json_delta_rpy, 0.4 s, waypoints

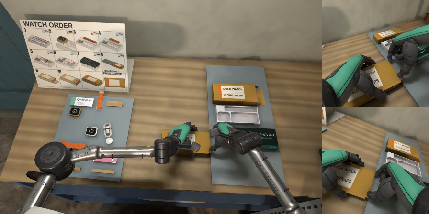R 506 -317 36, -15 34 -93, 98 -9 -20, 34, tips 16 13 125, 15 80 125, 6 44 74, -10 40 66, -21 39 59. L 505 -246 28, -3 -48 -88, -100 8 -1, 84, tips 15 7 124, 21 -93 126, 4 -92 126, -12 -91 122, -28 -98 106. Base. Camera 186 -154 907, 47 4 -88, 6 -100 -2

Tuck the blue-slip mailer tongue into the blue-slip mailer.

{"right": {"position": {"x": 0.1, "y": -2.0, "z": 0.0}, "rotation": {"roll": 1.4, "pitch": 8.3, "yaw": 1.0}, "thumb": {"thumb_x": 1.8, "thumb_y": -0.9, "thumb_z": 0.4}, "index": {"index_x": -0.5, "index_y": 0.2, "index_z": 0.1}, "middle": {"middle_x": 0.0, "middle_y": 0.0, "middle_z": 0.1}, "ring": {"ring_x": 0.0, "ring_y": 0.0, "ring_z": 0.2}, "little": {"little_x": 0.2, "little_y": 0.0, "little_z": 0.0}}, "left": {"position": {"x": -1.2, "y": -1.0, "z": -1.7}, "rotation": {"roll": -0.3, "pitch": 0.9, "yaw": -0.2}, "grip": 0.73, "thumb": {"thumb_x": 0.1, "thumb_y": -38.2, "thumb_z": 0.1}, "index": {"index_x": -0.5, "index_y": 22.1, "index_z": -0.2}, "middle": {"middle_x": 0.1, "middle_y": 11.6, "middle_z": -1.3}, "ring": {"ring_x": 0.2, "ring_y": 6.7, "ring_z": -0.1}, "little": {"little_x": -1.0, "little_y": 2.6, "little_z": 1.3}}, "base": {"forward": 0.1, "left": 0.2, "turn_left": -0.1}}
